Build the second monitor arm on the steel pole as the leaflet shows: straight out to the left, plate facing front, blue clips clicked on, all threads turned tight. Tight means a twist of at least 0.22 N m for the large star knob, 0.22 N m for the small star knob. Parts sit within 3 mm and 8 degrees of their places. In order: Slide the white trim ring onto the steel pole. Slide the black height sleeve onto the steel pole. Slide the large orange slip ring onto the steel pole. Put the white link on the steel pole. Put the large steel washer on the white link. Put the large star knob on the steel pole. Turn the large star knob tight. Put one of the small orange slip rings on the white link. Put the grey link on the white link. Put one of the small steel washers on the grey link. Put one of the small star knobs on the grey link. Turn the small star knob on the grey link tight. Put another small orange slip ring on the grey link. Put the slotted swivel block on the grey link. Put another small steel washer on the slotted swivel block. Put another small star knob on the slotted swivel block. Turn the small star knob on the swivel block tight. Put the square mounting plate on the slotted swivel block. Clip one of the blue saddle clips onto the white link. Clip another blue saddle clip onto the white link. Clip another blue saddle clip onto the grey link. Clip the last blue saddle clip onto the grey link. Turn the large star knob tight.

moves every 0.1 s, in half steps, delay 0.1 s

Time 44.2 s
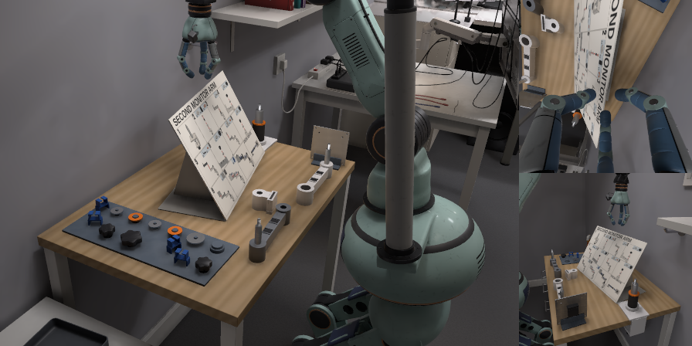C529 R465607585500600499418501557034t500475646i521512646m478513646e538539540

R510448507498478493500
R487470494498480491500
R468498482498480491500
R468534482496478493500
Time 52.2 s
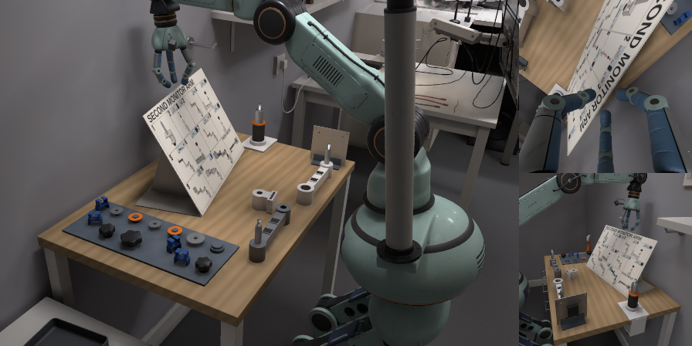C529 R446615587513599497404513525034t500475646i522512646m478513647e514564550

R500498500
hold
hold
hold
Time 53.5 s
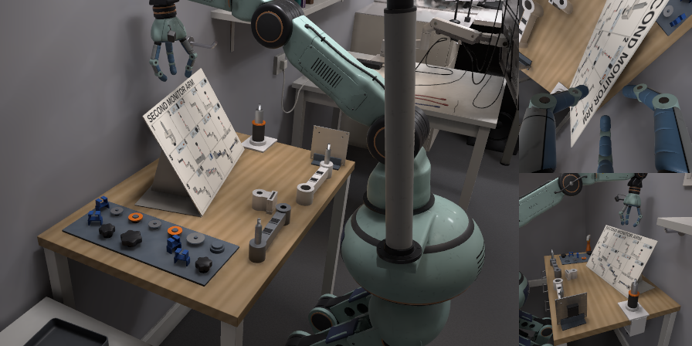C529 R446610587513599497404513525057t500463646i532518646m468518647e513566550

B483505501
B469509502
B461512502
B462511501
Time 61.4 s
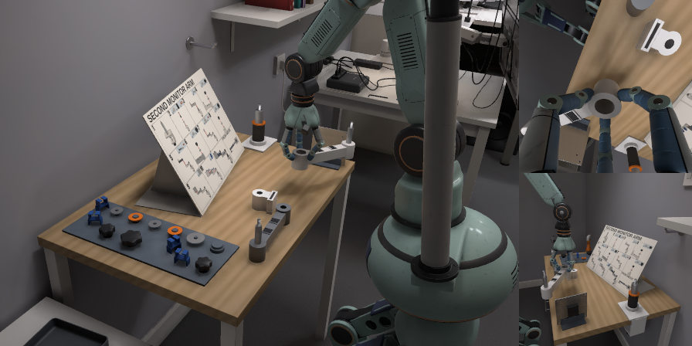C529 R534655567506600503417504555039t500473646i524514644m476513646e570529522

R480476554501552498500
R479478556503552497500
R479482556503550497500
R478482558501552498500
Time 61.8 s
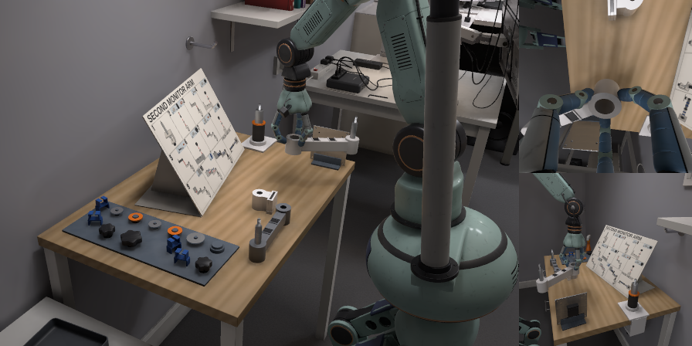C529 R530650577507600500440504580039t500473646i524514644m476513646e567531526

R478484558501552498500
R478484558501552498500
R481484557501552498500
R481484557501552498500
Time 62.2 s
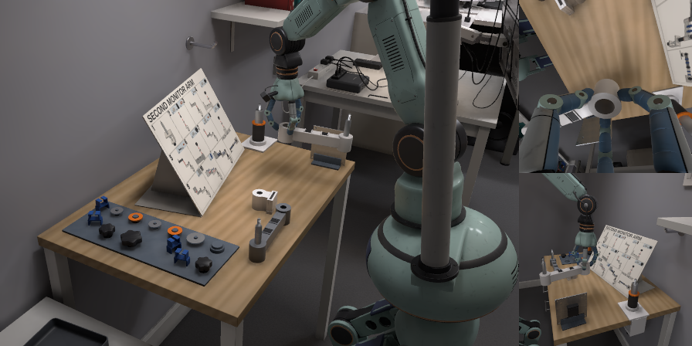C529 R525647590506600498476504597039t500473646i524514644m476513646e563536534

R479486556501550498500
R478486558499550498500
R478484558499552498500
R481484557501552498500
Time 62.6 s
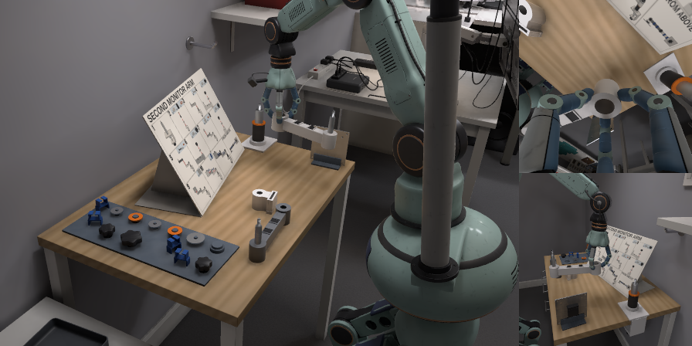C529 R520644604505600495520504598039t500473646i524514644m476513646e559543544

R481484557501552498500
R481486557498552499500
R480486559498552499500
R478486558499550498500
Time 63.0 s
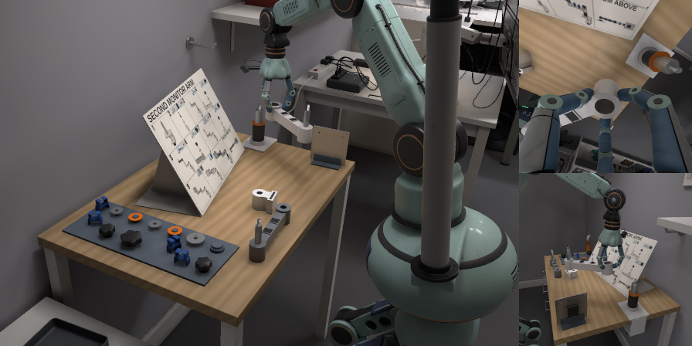C529 R516641615503600494553504585039t500473646i524514644m476513646e557548551

R479486556499552498500i472482485m534481477
R481486557500552500500
R481486557500552500500
R479488556498550499500
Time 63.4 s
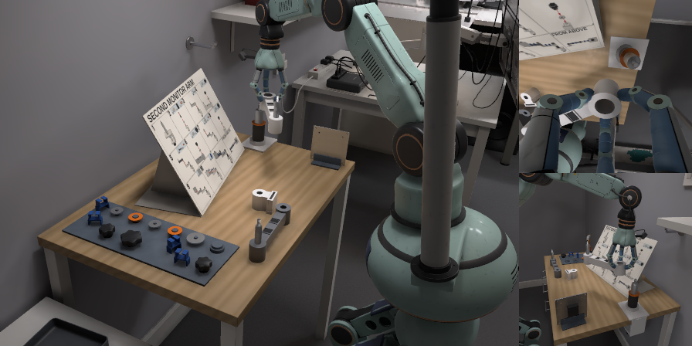C529 R511638628501600493582503557039t500473646i524514644m476513646e554558560

R480490554498550501500
R484496547498544501500
R489502536498532501500
R494510519500518500500
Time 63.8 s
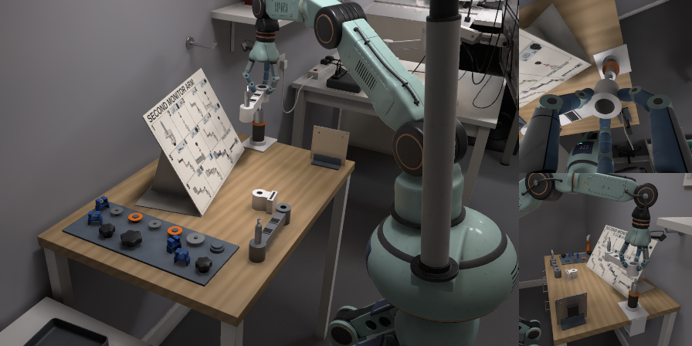C529 R506636640498600493597504524039t500473646i524514644m476513646e552572570

R499514504
R501506498498500501500
R501500498
hold
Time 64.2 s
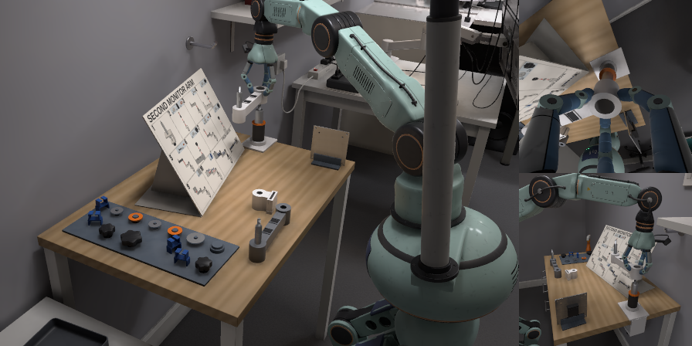C529 R506639643498600494599503516039t500473646i524514644m476513646e551576572

hold
Ri473482486
hold
Rt499527486
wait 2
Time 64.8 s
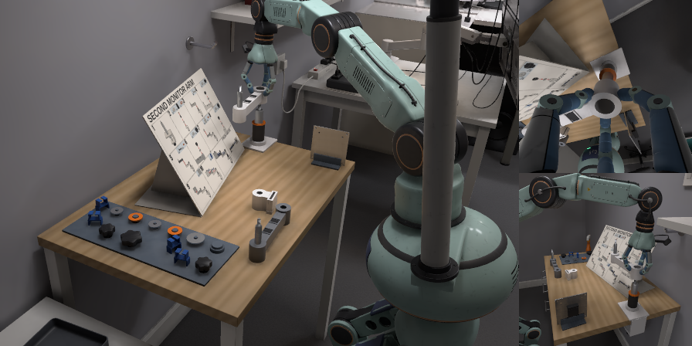C529 R505639643498600494599503516039t500473646i524514645m476514646e551576572

hold
hold
R503500497
hold
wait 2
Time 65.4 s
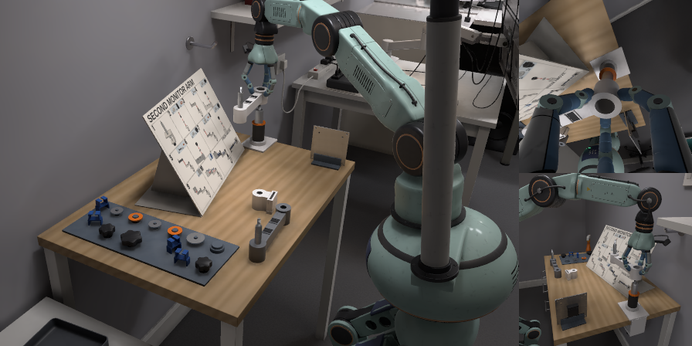C529 R506639642498600494599503516039t500473646i524514645m476514646e552576572

R501508498496498501500
R501520498495496503500
R501524498
R501524498496500501500
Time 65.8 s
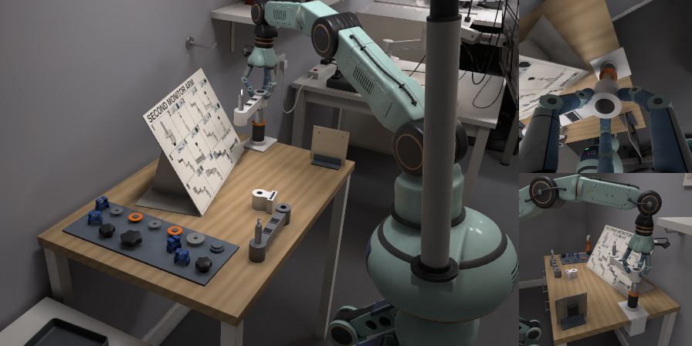C529 R506643642497600493598504518039t500473646i524514645m476514646e551576572

R501520498496500501500
R500516500
R502514499
R501514498
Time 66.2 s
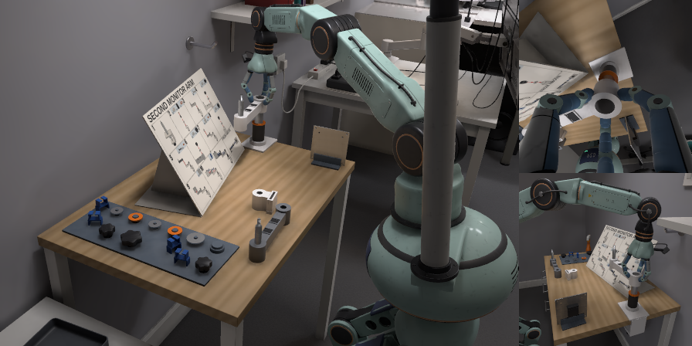C529 R506647642497600492598504518039t500473646i524514645m476514646e551578573

R501524498
R501534498
R501532498
R501524498
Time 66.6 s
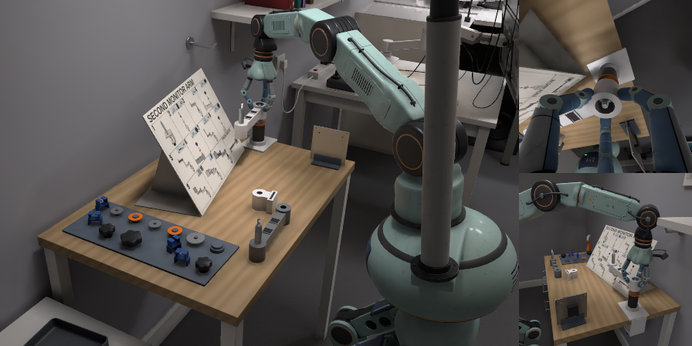C529 R506653642497600492598504518039t500473646i525514645m477514646e551579573

R501518496t499527486i472483486m534480476
R501512498
R501506498
hold
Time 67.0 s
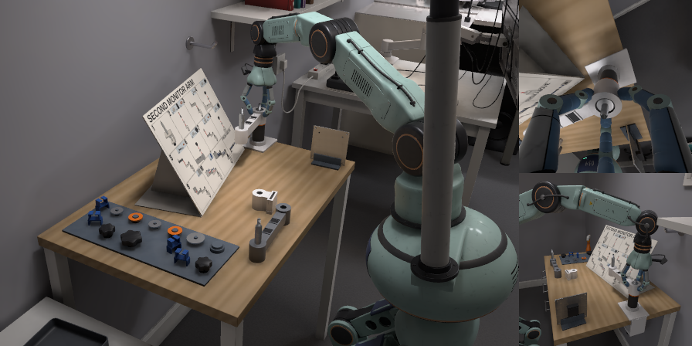C529 R506657642497600492598504518039t500473646i525514645m477514646e550580574

hold
R501502498t500514494i485491495m518488491
Rt500501500i499500500m500500501
Rt500498500i501501500m498501500
R501502498t500496500i503502500m497502500
R501502498500500500500t500493499i505503500m492504499
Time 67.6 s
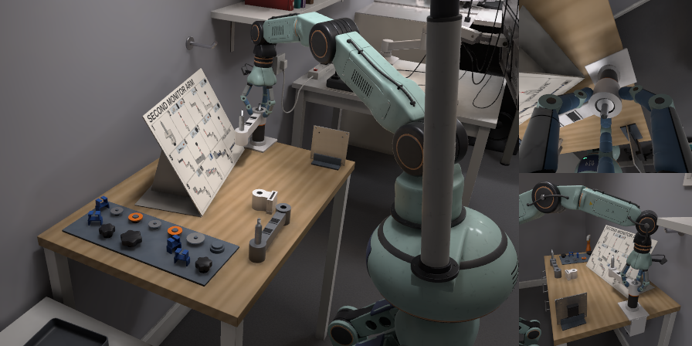C529 R506657642497600491598504518043t500471646i527515646m476515647e550581574

Rt500493500i506504501
Ri505503501
Ri501501501
hold
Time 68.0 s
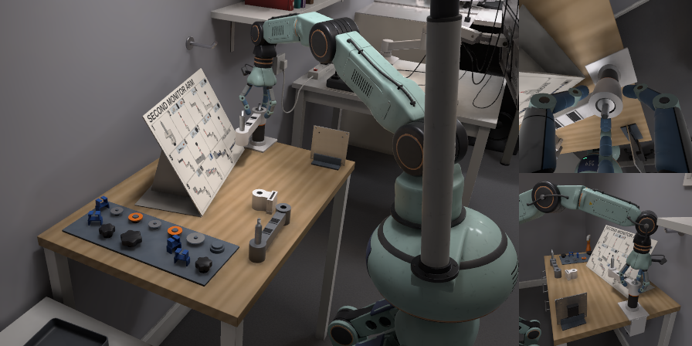C529 R506657642497600491598504518058t500463646i533519646m469519646e550580573

hold
hold
Rm500499501
R499500502
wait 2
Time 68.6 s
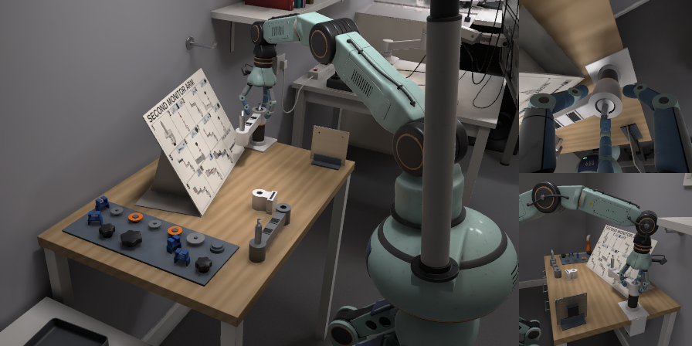C529 R506657642497600491598504518058t500463646i532519647m468518647e550581574

hold
R500476500
R500454500m501499500
R498444493500498500500t500504499i493496498m508496498
R496446480500494500500t500503501i498499500m502499500
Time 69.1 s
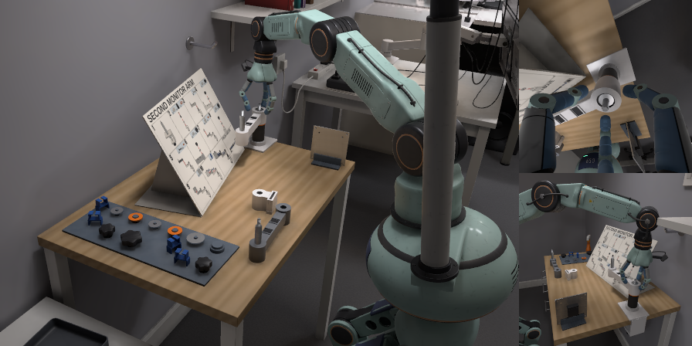C529 R506652642497600492598504518058t500463646i532519647m468518647e551579573

R492448452500490500500t500506499i492495498m509495497
R486454427502486501500t500500501i501501501m498501501
R481458409502484501500
R479462402502482501500m495503501
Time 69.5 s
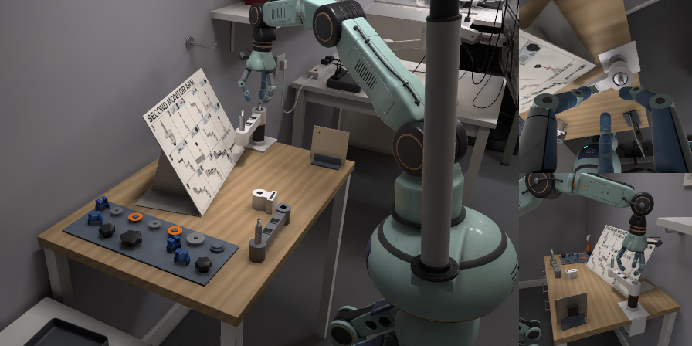C529 R504641632497600492597505525045t500468646i526515646m475515645e551566565

R478470399502482501500t500499500
R478478399500482500500i501500500
R477486395500482500500
R475496396500482500500
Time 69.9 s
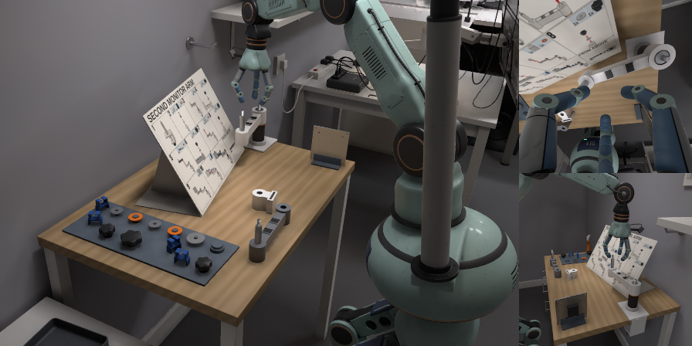C529 R499634608498600494592505540053t500465647i529517647m470517646e553547545

R473506396502482501500
R473516396502482501500
R474522398500482500500
R473526400500482500500
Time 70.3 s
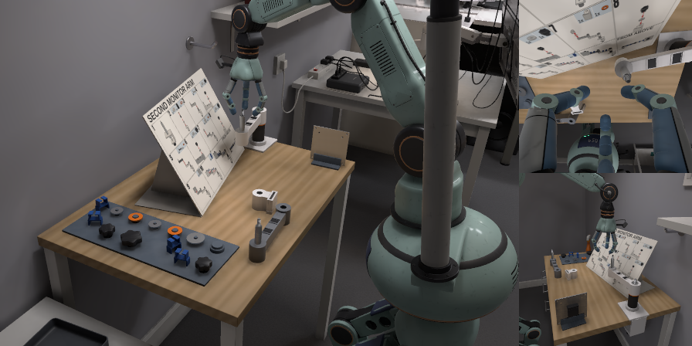C529 R494636587498600495586504550053t500465647i530517647m470517646e554541536

R471530402500482500500
R471530402499482502500
R470532403501482502500
R471534402502482501500
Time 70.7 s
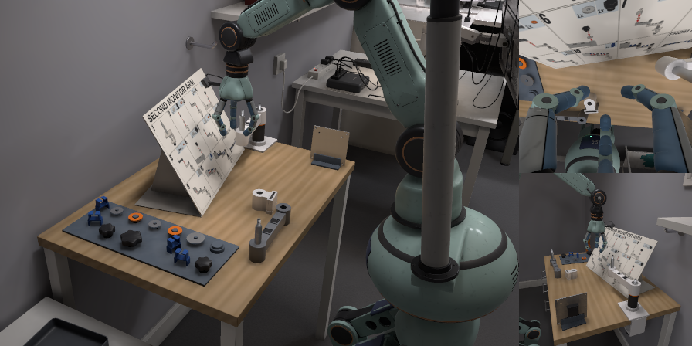C529 R488642565499600496578504562053t500465647i530517647m470517646e553538527

R470536403500482500500
R470540405500482500500
R472542404500482500500
R472542404502482501500
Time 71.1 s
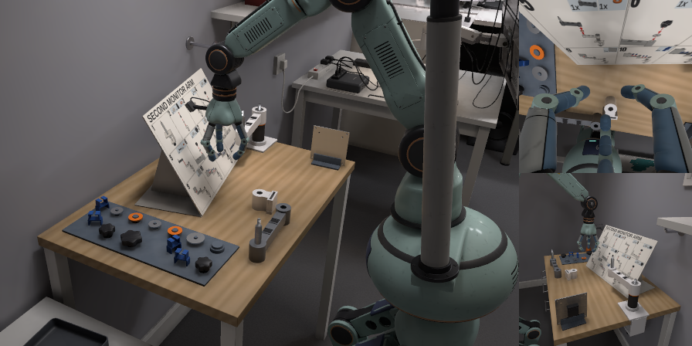C529 R481651544499600497569502572053t500465647i530517647m470517646e549539521

R474542407502482501500
R474544407500482500500
R474546405500482500500
R474546407499482502500
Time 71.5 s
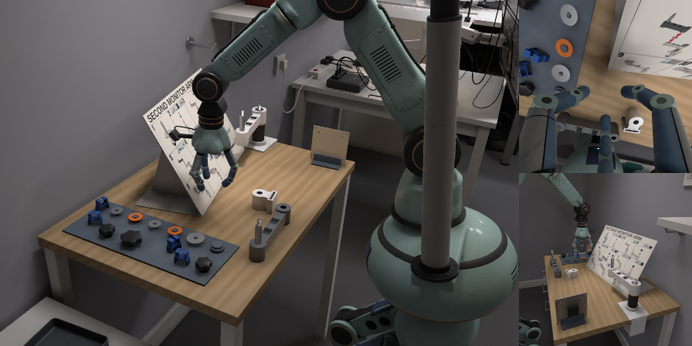C529 R475660523500600499558501581053t500465647i530517647m470517646e541542515

R476546412499484502500
R478546418502484501500
R485540439500488500500
R491534462500492500500
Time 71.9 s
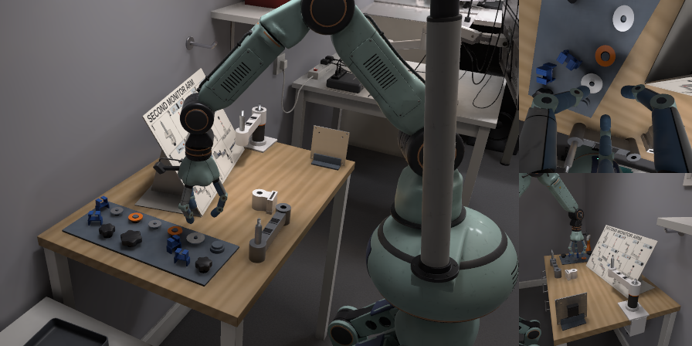C529 R470671502500600500546500589053t500465647i530517647m470517646e532550506

R494526484
R499518496
R502510501
R499504502
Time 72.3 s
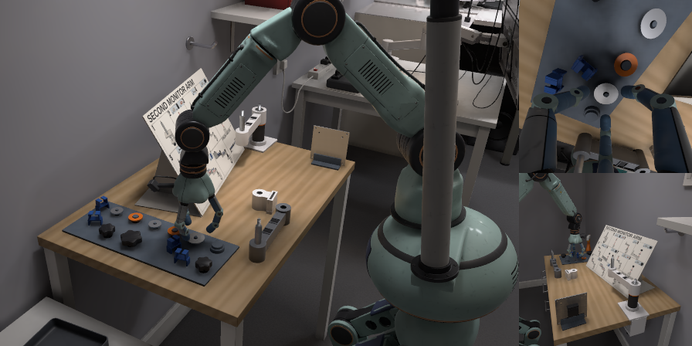C529 R469676499500600500544500590053t500465647i530517647m470517646e529552505

hold
R500500500
hold
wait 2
R502510501
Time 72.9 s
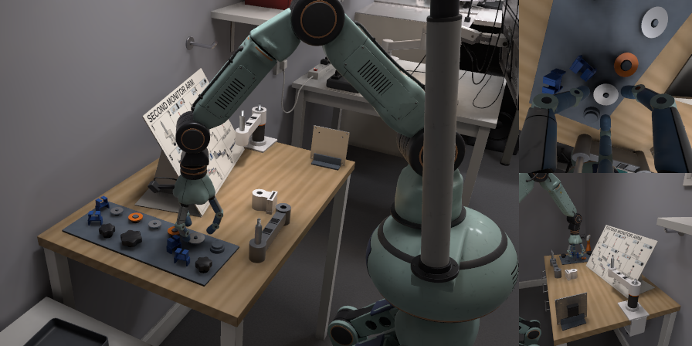C529 R469677499500600500544500590053t500465647i530517647m470517646e529552505

R502518501
R502522501
R502520501
R502516501
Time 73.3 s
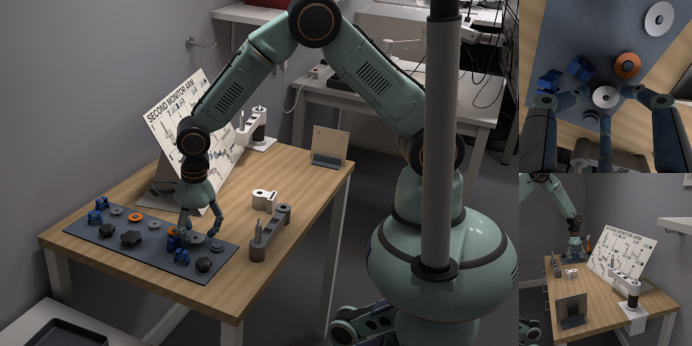C529 R469680499500600500544500590053t500465647i530517647m470517646e527554505

R500512500
hold
hold
R500500500t500505500i496498500m504498500
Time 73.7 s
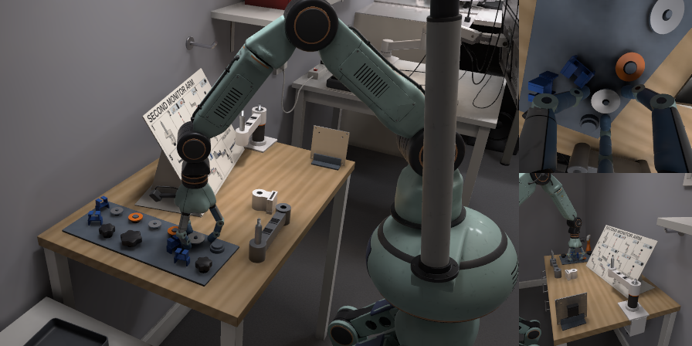C529 R469682499500600500544500590053t500465647i530517647m470517646e526555505

hold
Rt500505500i496497500m504498500
Rt500505500i496497500m504498500
Rt500505500i496497500m504498500
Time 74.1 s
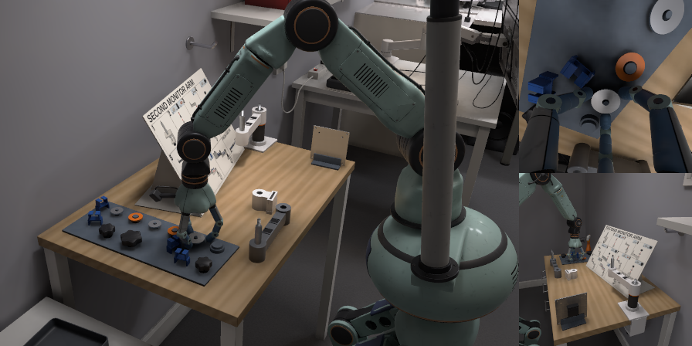C529 R469683499500600500544500590044t500471647i526515647m474515646e526555505

Rt500505500i495498500m504498500
Rt500500499i499500500m504497500
Rt500504498i495497498m504497498
Rt500508497i490494496m508495496
hold
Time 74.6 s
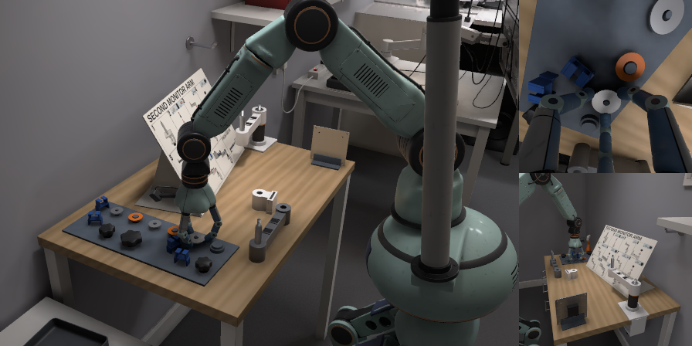C529 R469682499500600500544500590039t500473646i524514647m476514647e526555505

Rm508496497
hold
hold
R501484504
R505468512
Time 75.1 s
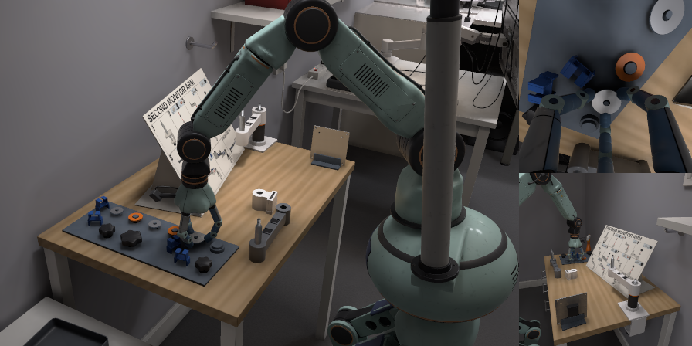C529 R469683499500600500544500590037t500474646i524513647m477513646e526555505

R517464534
R529468557
R538470574
R543466586
